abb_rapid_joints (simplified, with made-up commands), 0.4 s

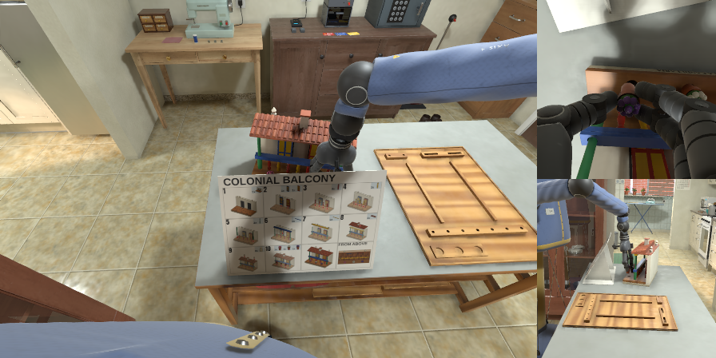R joints 102 17 -111 111 -69 -4 82, 691 43 874, 15 3 -99, -19 98 0, 19, tips 0 -21 176, 15 19 178, -15 20 178. Torso joints 667. Base. Camera 129 27 1479, 60 25 -76, 38 -93 0
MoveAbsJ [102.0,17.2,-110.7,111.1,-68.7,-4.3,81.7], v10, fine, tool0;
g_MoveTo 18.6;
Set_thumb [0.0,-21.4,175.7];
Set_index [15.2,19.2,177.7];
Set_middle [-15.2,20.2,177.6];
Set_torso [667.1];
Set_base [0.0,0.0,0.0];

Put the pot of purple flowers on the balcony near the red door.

MoveAbsJ [101.0,16.6,-111.1,109.5,-68.0,-4.9,80.7], v50, fine, tool0;
g_MoveTo 4.1;
Set_thumb [0.0,-15.5,173.4];
Set_index [15.2,14.1,176.1];
Set_middle [-15.2,16.0,175.8];
